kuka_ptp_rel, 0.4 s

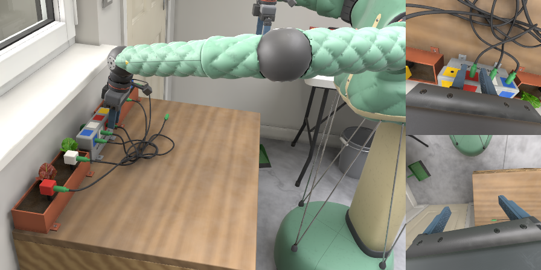R joints 91 41 -75 138 -78 100 -82, 483 -80 302, 0 0 -100, 0 100 0, 110. L joints 97 33 -113 77 94 -64 34, 971 208 87, 17 -3 -99, 18 98 0, 30. Torso joints 633. Camera 778 1307 710, -7 -86 -51, -100 4 8

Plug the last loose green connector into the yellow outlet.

R: PTP_REL {A1 -0.07, A2 0.02, A3 -0.05, A4 -0.01, A5 -0.09, A6 -0.03, A7 -0.05}
L: PTP_REL {A1 3.41, A2 2.79, A3 2.04, A4 8.77, A5 1.43, A6 -2.28, A7 -12.59}
